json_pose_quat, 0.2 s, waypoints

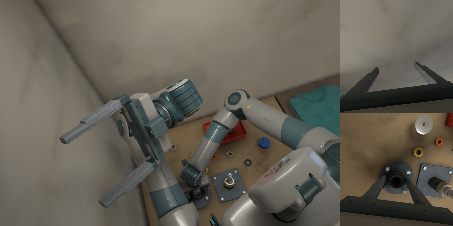R 360 120 57, 0 0 -100, -22 -98 0, 77. L 238 325 946, -36 88 30, -60 3 -80, 128. Camera -9 212 1379, 53 -12 -84, -45 -88 -16
{"right": {"position": [0.360, 0.120, 0.057], "rotation": [0.002, 0.994, -0.108, 0.000], "gripper": 0.077}, "left": {"position": [0.238, 0.325, 0.946], "rotation": [0.715, -0.588, 0.054, 0.374], "gripper": 0.128}}

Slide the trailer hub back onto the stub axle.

{"right": {"position": [0.360, 0.119, 0.051], "rotation": [0.001, 0.994, -0.108, 0.001]}, "left": {"position": [0.238, 0.324, 0.946], "rotation": [0.715, -0.588, 0.053, 0.375]}}
